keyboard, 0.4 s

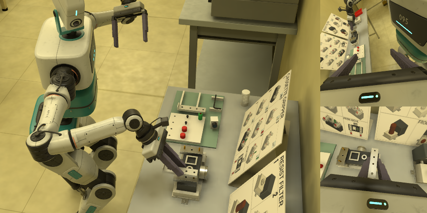R 51 1162 1020, 60 79 -13, -21 0 -98, 27. L -144 1008 1607, 5 63 -77, -93 32 20, 128. Base. Camera 1269, -1 65 76, 100 2 0

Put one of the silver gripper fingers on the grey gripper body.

R> a1 f4 x27
